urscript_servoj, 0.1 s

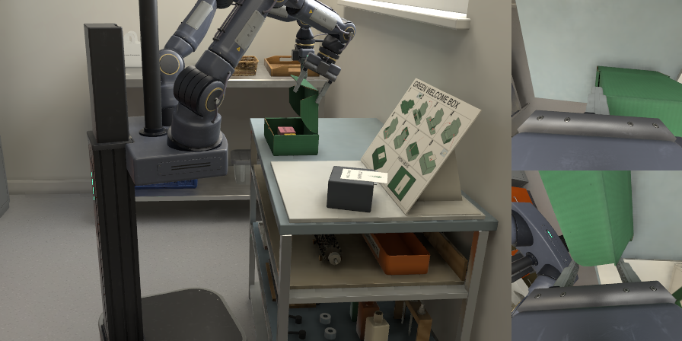R joints -29 45 -21 74 7 90 -55, 459 -74 206, -42 11 -90, 83 -36 -43, 70. L joints -2 41 19 75 -33 75 13, 551 141 205, 0 1 -100, -26 -97 -1, 0. Torso joints 584. Base. Camera -332 -1600 554, 35 87 -34, 93 -37 2
servoj([-0.5036, 0.7919, -0.3687, 1.2893, 0.1298, 1.5740, -0.9513]) # right
rq_move(94) # right
servoj([-0.0370, 0.7100, 0.3287, 1.3052, -0.5769, 1.3123, 0.2340]) # left
rq_move(255) # left
set_torso([0.584])
set_base([0.000, 0.000, 0.0000])

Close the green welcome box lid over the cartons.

servoj([-0.6804, 0.6423, -0.4181, 1.5957, 0.0387, 1.2378, -0.8629]) # right
servoj([-0.0125, 0.6355, 0.3334, 1.4516, -0.5620, 1.2467, 0.2560]) # left
set_base([0.000, 0.000, -0.0001])
